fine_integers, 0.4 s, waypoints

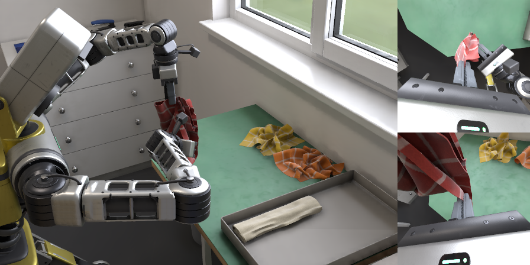R 488 52 107, 61 55 -57, 68 -74 0, 2. L 471 102 260, 5 1 -100, -35 -94 -2, 3. Base. Camera 20 -1078 875, 35 79 -50, 90 -44 -5
48828,5154,10740,-23520,-9184,-12284,219,47084,10160,26028,-30733,5626,-758,307,0,0,0

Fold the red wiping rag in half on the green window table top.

48842,3143,11305,-22751,-10211,-11852,513,47094,10165,26018,-30725,5633,-760,0,21,0,0
